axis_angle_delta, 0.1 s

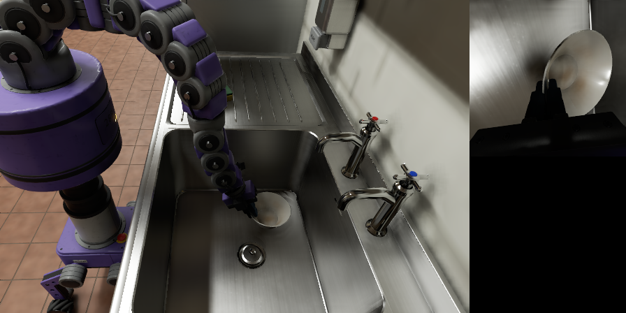R 592 -147 696, 47 -4 -88, 88 -7 47, 7. Base. Camera 460 -706 1472, 8 73 -68, 100 -6 5

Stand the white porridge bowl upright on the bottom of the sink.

position: 0.0 0.0 -0.7; rotation: 0.66 -0.75 0.00 0.7; gripper: 0.0
base: 0.0 0.0 0.0
